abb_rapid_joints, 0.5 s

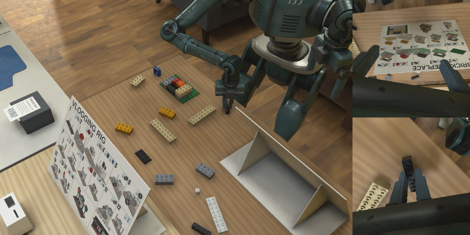R joints 46 29 -89 121 46 -92 50, 261 -59 21, 0 0 -100, -66 75 0, 14. L joints 125 65 -92 114 117 -111 24, 351 288 420, 0 0 -100, 50 87 0, 110. Torso joints 392. Base. Camera 1229 515 1144, -51 -45 -73, -66 75 0
T_ROB_R: MoveAbsJ [45.7,28.6,-89.0,121.0,46.1,-92.2,49.9], vmax, fine, tool0;
T_ROB_R: g_MoveTo 14.5;
T_ROB_L: MoveAbsJ [125.4,65.0,-92.0,113.9,117.1,-110.6,23.8], vmax, fine, tool0;
T_ROB_L: g_MoveTo 110.0;
Set_torso [392.4];
Set_base [0.0,0.0,0.0];

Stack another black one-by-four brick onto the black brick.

T_ROB_R: MoveAbsJ [52.8,41.3,-84.4,130.0,56.5,-92.8,34.9], vmax, fine, tool0;
T_ROB_R: g_MoveTo 7.6;
Set_base [-0.1,0.0,0.0];
